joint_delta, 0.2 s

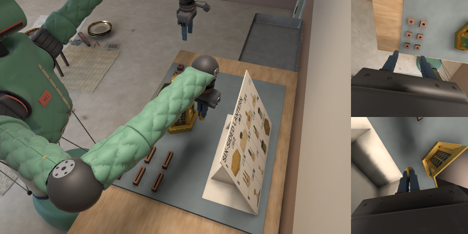R joints 113 38 -104 97 -73 89 -3, 800 -149 175, 0 0 -100, -86 51 0, 5. L joints 123 52 -109 103 111 -93 25, 748 298 233, 0 0 -100, -39 -92 0, 56. Torso joints 491. Base. Camera 739 -818 918, -4 66 -75, 100 2 -3

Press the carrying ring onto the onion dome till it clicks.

R524486520505528527504495 L500500500500500500500500 B500500500
